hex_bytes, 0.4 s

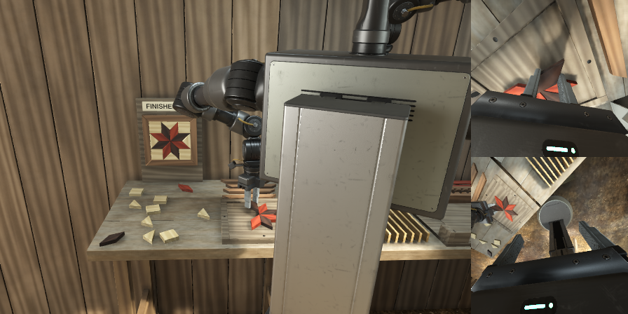R 368 201 924, 0 100 0, 89 0 -46, 110. L 72 601 1128, 0 100 0, 67 0 74, 34. Base. Camera 654, 1 35 94, 100 -2 0

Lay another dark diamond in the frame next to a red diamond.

8008008008008008000007EC80A8A9800800800FEF800800800
